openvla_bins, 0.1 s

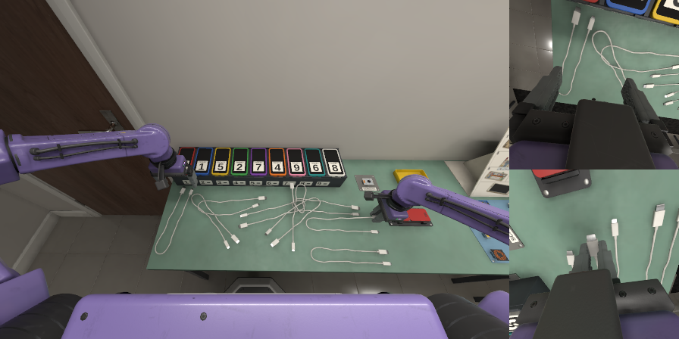R 452 176 710, 0 57 82, -5 82 -57, 15. L -258 45 656, 0 57 82, 100 0 0, 94. Base. Head 0 55. Camera 1542, 0 -57 -82

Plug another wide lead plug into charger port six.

115 124 131 128 119 115 0 128 128 128 128 128 128 255 128 128 128 128 128
